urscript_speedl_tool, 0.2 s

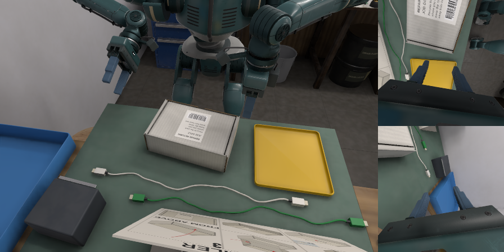R -217 414 537, -27 43 -86, -13 -90 -41, 60. L 152 424 460, -2 100 -1, 32 1 95, 58. Base. Camera 585, -1 74 67, 100 1 0

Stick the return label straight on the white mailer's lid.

speedl(in_tool([0.000, 0.000, 0.000, 0.00, 0.00, 0.00]), a=5) # right
rq_move(116) # right
speedl(in_tool([-0.104, 0.001, -0.025, -0.01, -0.01, 0.00]), a=5) # left
rq_move(112) # left
set_base([0.000, 0.000, 0.00])
